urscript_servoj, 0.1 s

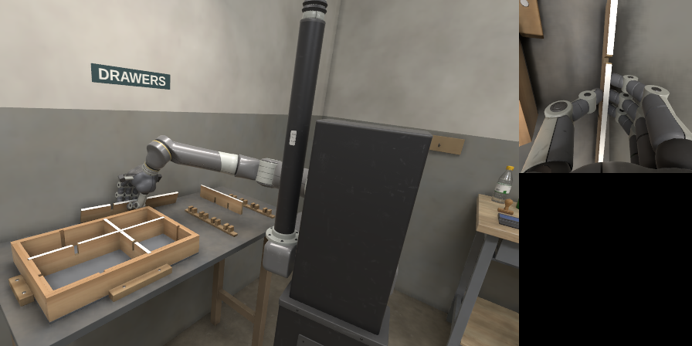R joints -56 97 102 73 -141 83 28, 14 825 54, -8 55 -83, 23 82 52, 4, tips 0 -15 175, 30 14 177, 0 12 177, -30 10 178. Torso joints 735. Base. Camera -656 -46 499, 87 42 -27, 46 -88 10
servoj([-0.9797, 1.6933, 1.7725, 1.2738, -2.4558, 1.4417, 0.4824])
rq_move(249)
set_thumb([0.000, -0.015, 0.175])
set_index([0.030, 0.014, 0.177])
set_middle([0.000, 0.012, 0.177])
set_ring([-0.030, 0.010, 0.178])
set_torso([0.735])
set_base([0.000, 0.000, 0.0000])

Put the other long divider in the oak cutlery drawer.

servoj([-0.9787, 1.6860, 1.7732, 1.2761, -2.4515, 1.4463, 0.4820])
rq_move(255)
set_thumb([0.000, 0.002, 0.167])
set_index([0.030, 0.004, 0.174])
set_middle([0.000, 0.003, 0.174])
set_ring([-0.030, 0.000, 0.173])
set_base([0.000, 0.000, -0.0002])
